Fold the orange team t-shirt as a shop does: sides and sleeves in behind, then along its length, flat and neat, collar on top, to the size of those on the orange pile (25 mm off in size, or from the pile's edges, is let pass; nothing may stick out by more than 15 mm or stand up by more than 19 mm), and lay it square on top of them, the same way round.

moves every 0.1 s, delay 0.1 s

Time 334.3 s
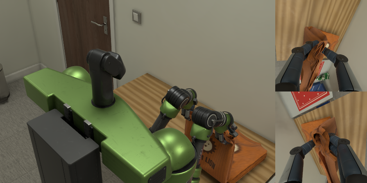C535 R596746511534592519420539455002t500489646i512508648m488509647e540771447 L562743552523592532554461575002t500502645i512486650m488479645e491768504

R499505499
hold
hold
R499500499
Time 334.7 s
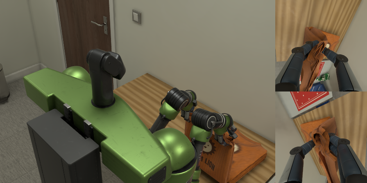C535 R596748511534592519420539455002t500489646i512508648m488509647e539772445 L562745551523592532554461575002t500502645i512486650m488479645e490769504

hold
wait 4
R503499501 L503499501
R506498502 L506498502
R509498504 L509498504
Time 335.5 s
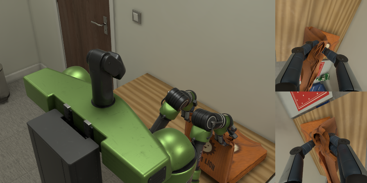C535 R596748511534592519420539455002t500489646i512508648m488509647e539772445 L562745552523592532554461575002t500502645i512486650m488479645e490769504

R511498505 L511498505
R512499506 L511499506
R511500506 L511500507
R510502507500500501500 L510503507499500500500
